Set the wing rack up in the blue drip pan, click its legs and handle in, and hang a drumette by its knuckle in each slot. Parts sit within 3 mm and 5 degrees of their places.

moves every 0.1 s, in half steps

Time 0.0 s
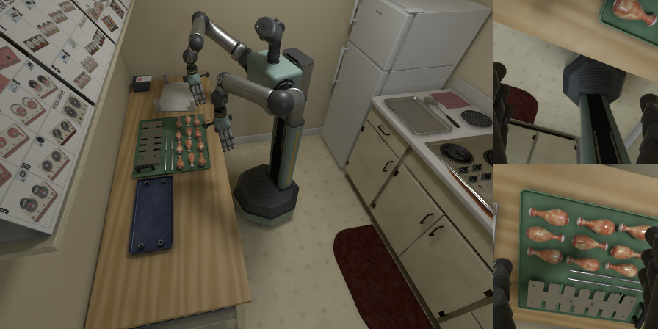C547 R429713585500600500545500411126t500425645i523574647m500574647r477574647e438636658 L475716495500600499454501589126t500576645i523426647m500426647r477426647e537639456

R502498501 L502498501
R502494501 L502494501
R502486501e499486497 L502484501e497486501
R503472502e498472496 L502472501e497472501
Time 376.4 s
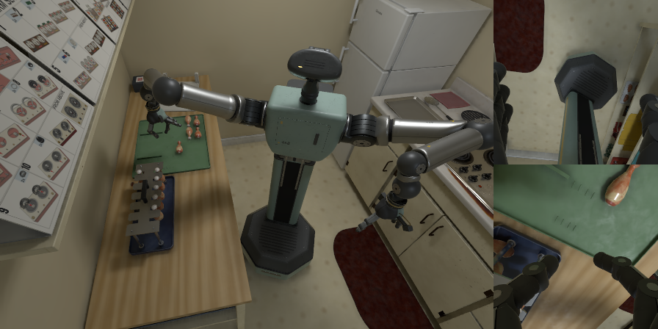C547 R394720507500600500571500571035t500473645i523603629m500525647r477601631e436623451 L629717375501600499403501475126t500576645i523426647m500426647r477426647e691634410

R502538501e501542498 L502538501e500540500
R502538501e501542498 L502538501e500542500
R502540501e501542498 L501540503e498542499
R502544501e501544498 L502546504e499544497
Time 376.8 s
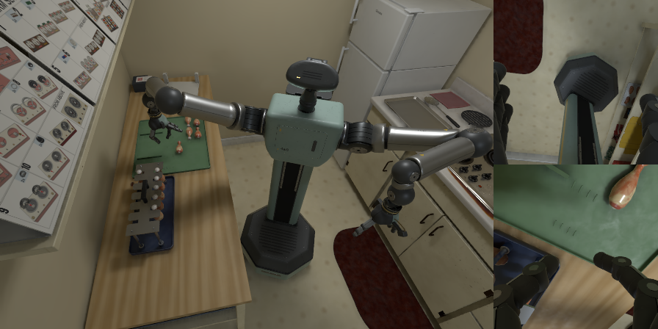C547 R394729507500600500571500571035t500473645i523603629m500525647r477601631e436633451 L628726375501600499403501475126t500576645i523426647m500426647r477426647e691643410

R502540501e501542498 L502542501e498542499
R502542504e501544498 L502542501e500542500
R501540503e501542498 L502540501e500542500
R502540501e501542498 L502540504e500542500
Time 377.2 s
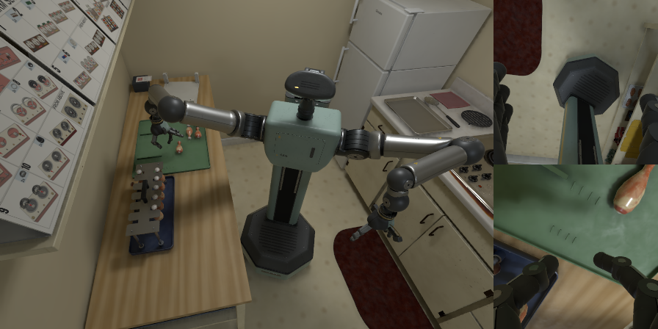C547 R394738507500600500571500571035t500473645i523603629m500525647r477601631e436642451 L629735375501600499403501475126t500576645i523426647m500426647r477426647e691653410

R502542501e501544498 L502544504e498542499
R503538502e501542498 L502540501e498540499
R502530501e503538499 L502530501e497536501
R502518501e503526499 L502518501e499526502
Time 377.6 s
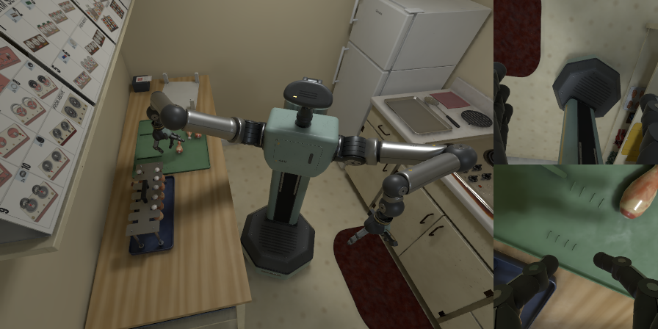C547 R394746507500600500571500571035t500473645i523603629m500525647r477601631e436651451 L629743375501600499403501475126t500576645i523426647m500426647r477426647e691661410

R501508503 L502510501e500514500
hold
hold
R489502496500498500500
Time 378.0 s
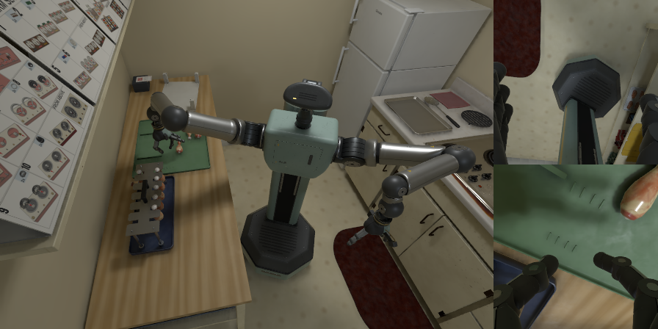C547 R394747507500600500571500571035t500473645i523603629m500525647r477601631e436653451 L629744375501600499403500475126t500576645i523426647m500426647r477426647e691663410

R469502489499496497500
R443502479499492495500 L501500503
R420504470499490495500
R408506463499488495500
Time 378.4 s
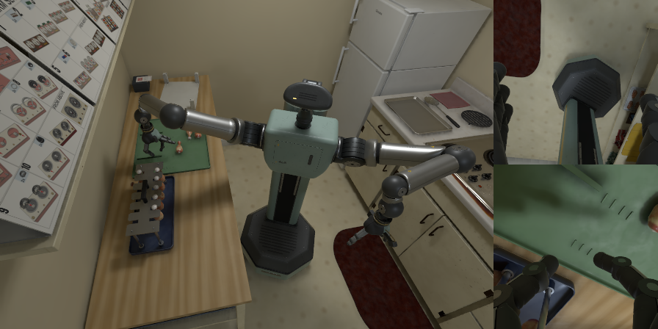C547 R380747501504600499566498575035t500473645i523603629m500525647r477601631e433654456 L629744375501600499403501475126t500576645i523426647m500426647r477426647e691663410

R408506456497486494500
R414508444497482494500
R426510432497478494500
R445510427497478494500
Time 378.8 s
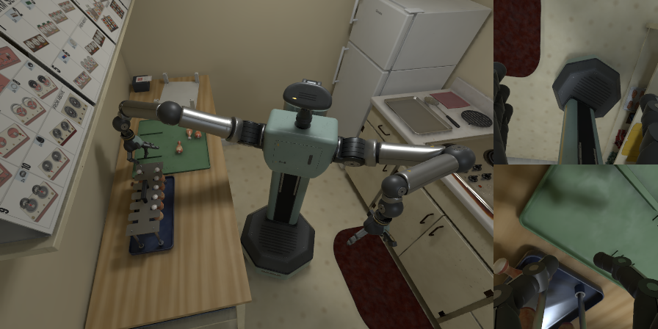C547 R362750488510599499555495584035t500473645i523603629m500525647r477601631e428660468 L628744375501600499403501475126t500576645i523426647m500426647r477426647e691663410

R462510430496478495500
R472510436496478495500
R477510443496480495500
R483508453498486496500
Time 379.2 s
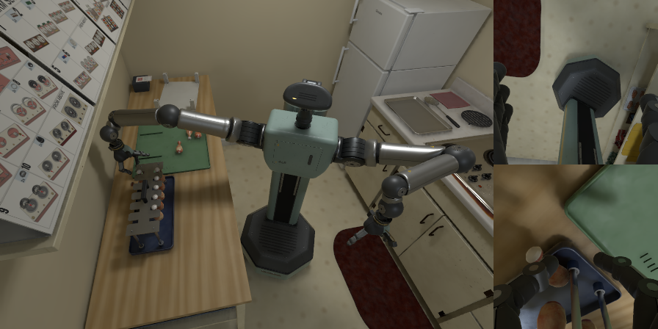C547 R356752475515599499541495591035t500473645i523603629m500525647r477601631e424669475 L628744375501600499403501475126t500576645i523426647m500426647r477426647e691663410

R487504467498490496500
R494500483498494499500
hold
hold
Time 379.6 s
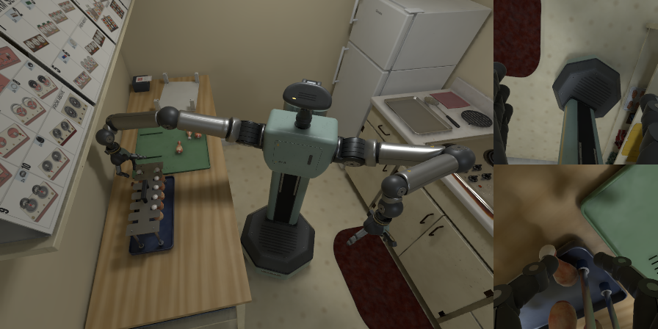C547 R354753471516599499538495592035t500473645i523603629m500525647r477601631e422672477 L628744375501600499403501475126t500576645i523426647m500426647r477426647e691663410

hold
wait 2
R503498499
hold
R504498500
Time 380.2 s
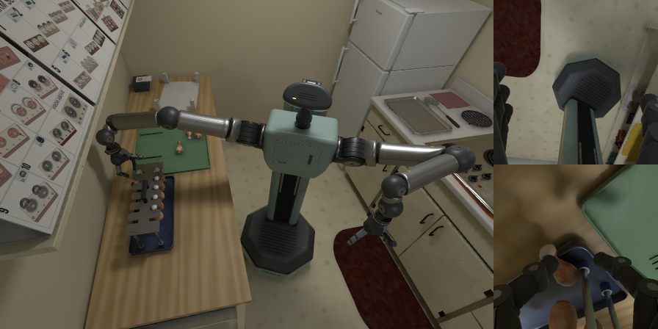C547 R354753471516599499538495592035t500473645i523603629m500525647r477601631e423672477 L628744375501600499403501475126t500576645i523426647m500426647r477426647e691663410

hold
hold
hold
R505500491498496499500t500503500m500497500
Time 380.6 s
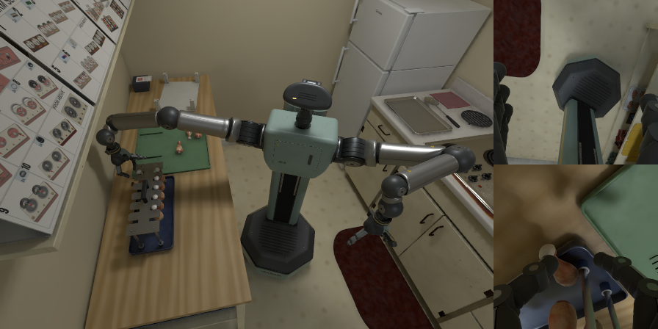C547 R355753471516599499538495592034t500473645i523603629m500525647r477601631e423672477 L628744375501600499403501475126t500576645i523426647m500426647r477426647e691663410

R507504479499490497500t500505499i500499501m500492498r500501499
R510508467499486495500t500501500i500501500m500499500r500502498
R510512462499484495500t500503499i500500501m500496499
R512518468498486496500t500509497i500497503m500487496r500499500
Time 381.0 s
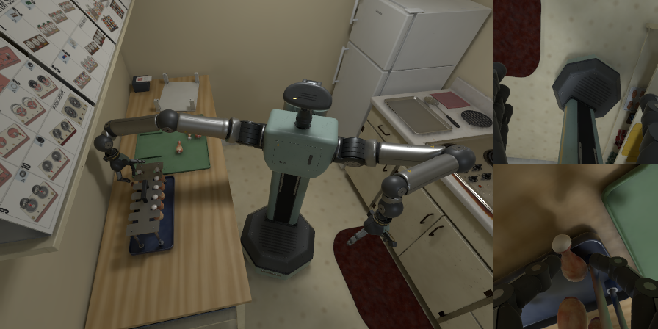C547 R356756463519598500528495596026t500477644i523602630m500521646r477600631e422675475 L628744375501600499403501475126t500576645i523426647m500426647r477426647e691663410

R513524477499490497500t500501500i500499500m500498500r500502498
R512526486t500498501i500501499m500504501r500504496
R510522494t500496502r500503498
R510520499500500500500r500503498
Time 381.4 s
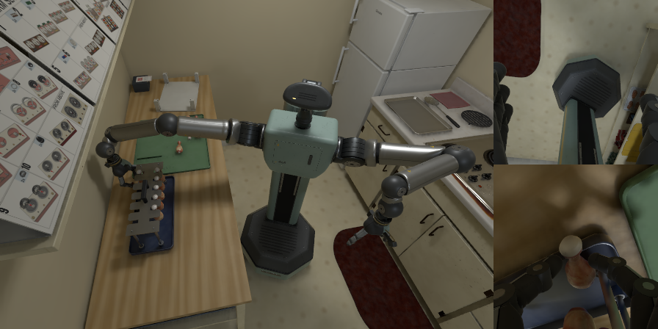C547 R358761460521598500525495597026t500477645i523600632m500521646r477600632e422677471 L628744375501600499403501475126t500576645i523426647m500426647r477426647e691663410

R507520500i500504496m500502501r500503497
R507518500
R506512501r500503498
R504506500r500504497
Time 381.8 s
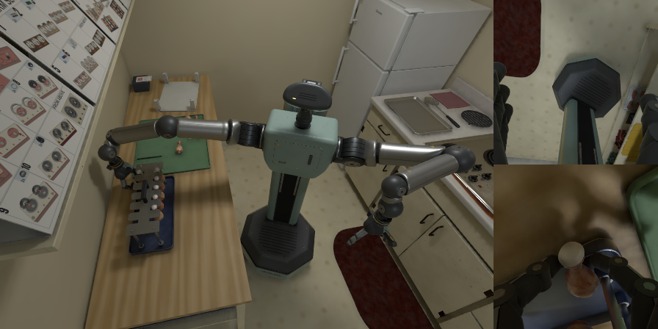C547 R359765460521598500525494597028t500476645i523600631m500522647r477601631e422678469 L628744375501600499403501475126t500576645i523426647m500426647r477426647e691663410

Rr500502498
hold
hold
R503496502t500504500i500502498m500496500
